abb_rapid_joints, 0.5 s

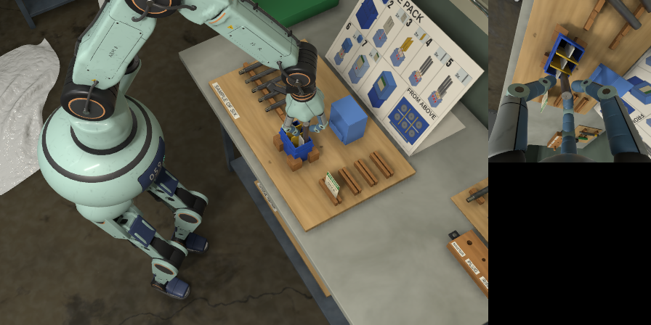R joints -17 22 110 6 35 -35, 445 163 960, 8 12 -99, 67 73 14, 24, tips 0 -32 149, 13 4 145, -13 5 145. Torso joints 286. Base. Camera 619 -594 2067, -22 47 -86, 94 34 -6
MoveAbsJ [-17.0,21.6,110.5,5.6,35.0,-35.2], vmax, fine, tool0;
g_MoveTo 23.7;
Set_thumb [0.0,-32.4,148.6];
Set_index [12.8,4.3,145.1];
Set_middle [-12.7,4.6,144.8];
Set_torso [286.3];
Set_base [0.0,0.0,0.0];

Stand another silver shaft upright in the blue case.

MoveAbsJ [-17.0,21.7,110.5,5.6,34.9,-35.2], vmax, fine, tool0;
g_MoveTo 49.8;
Set_thumb [0.0,-60.8,149.1];
Set_index [16.8,8.8,146.6];
Set_middle [-18.5,10.5,146.1];
